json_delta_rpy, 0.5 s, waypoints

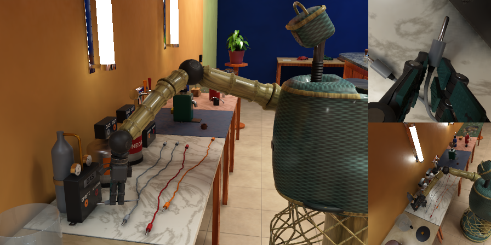R 805 245 56, 10 4 -99, 38 -92 0, 16. Base. Camera 400 1463 722, 11 -95 -28, -99 -12 0

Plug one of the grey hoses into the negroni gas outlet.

{"arm": {"position": {"x": -4.5, "y": -23.2, "z": 13.8}, "rotation": {"roll": -0.1, "pitch": 0.2, "yaw": -26.0}, "grip": 0.00}, "base": {"forward": -0.1, "left": 0.0, "turn_left": 0.0}}
